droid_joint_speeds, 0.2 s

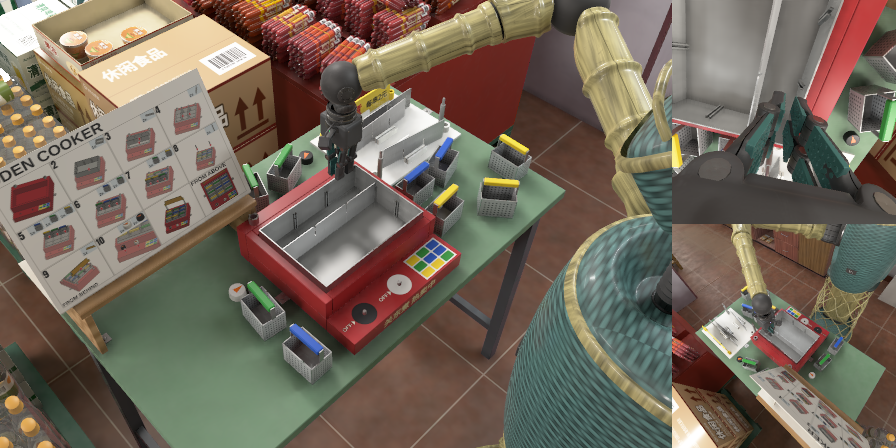R joints 115 44 58 102 -75 -73 -31, 756 -222 170, 0 1 -100, 99 -14 0, 10. Torso joints 666. Base. Camera 79 664 1233, 41 -52 -75, -79 -61 0

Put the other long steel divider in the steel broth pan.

[-0.07, 0.22, -0.09, -0.33, -0.03, -0.02, -0.52, 0.91, 0.001, 0.000, 0.000, 0.00]
